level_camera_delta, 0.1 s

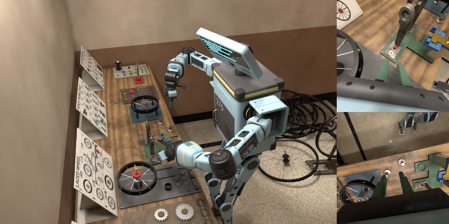R 4 992 1496, -2 100 0, 25 1 -97, 34. L -52 1083 1095, -39 77 50, 80 1 60, 23. Base. Camera 1166, -1 58 82, 100 1 0

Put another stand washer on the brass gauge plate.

R500500499500500500500 L536499464501513499502 B500500500
